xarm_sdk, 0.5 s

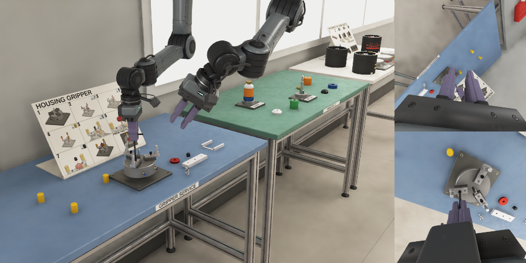R 422 -289 177, -1 0 -100, -97 -26 1, 4. L 650 -18 346, 5 -57 -82, 32 -77 55, 22. Base. Camera 1638 402 727, -87 -33 -36, -35 94 -1
right.set_servo_cartesian([421.7, -288.7, 177.2, 179.6, 0.0, -75.0])
right.set_gripper_position(40)
left.set_servo_cartesian([650.3, -18.4, 345.7, 146.1, 8.6, 17.2])
left.set_gripper_position(203)
base.move(0.0, 0.0, 0.0)

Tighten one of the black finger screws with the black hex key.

right.set_servo_cartesian([421.4, -289.2, 176.9, 179.7, 0.1, -10.4])
right.set_gripper_position(37)
left.set_servo_cartesian([650.2, -18.2, 345.6, 146.1, 8.5, 17.2])
